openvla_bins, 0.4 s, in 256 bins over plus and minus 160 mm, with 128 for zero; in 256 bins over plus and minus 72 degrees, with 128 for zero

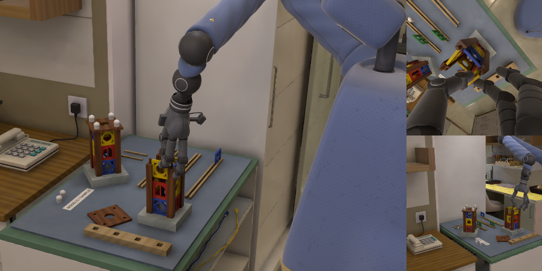R -106 72 1621, -24 82 51, 32 57 -76, 21, tips 0 -11 176, 15 57 178, -15 9 176. Base. Camera 930, 4 -92 -39

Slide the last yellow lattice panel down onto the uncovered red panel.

128 137 132 126 129 128 11 128 128 128 128 128 128 128 128 128 128 128 128
